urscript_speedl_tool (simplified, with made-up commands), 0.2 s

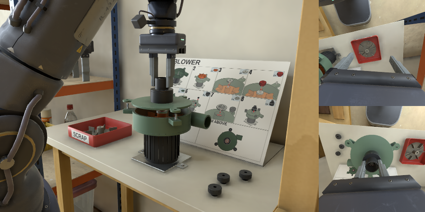R 8 89 659, 0 100 0, -85 0 53, 35. L -258 94 840, 1 100 0, -53 0 85, 110. Base. Camera 304, 0 23 97, 100 0 0

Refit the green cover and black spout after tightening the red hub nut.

right: speedl(in_tool([0.001, 0.000, 0.025, 0.00, 0.00, 0.00]), a=5)
right: rq_move(197)
left: speedl(in_tool([0.000, 0.000, 0.000, 0.00, 0.00, 0.00]), a=5)
left: rq_move(1)
set_base([0.000, 0.000, 0.00])
